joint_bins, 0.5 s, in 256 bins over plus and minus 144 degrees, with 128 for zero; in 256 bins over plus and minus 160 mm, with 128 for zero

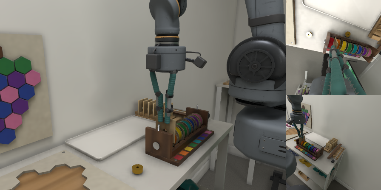R joints -65 64 1 138 -13 48 -71, 344 144 113, 0 -1 -100, 87 -49 0, 10. Torso joints 737. Base. Camera 53 609 308, 61 -76 -23, -78 -63 0

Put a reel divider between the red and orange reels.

124 133 132 127 129 124 128 13 127 128 128 128
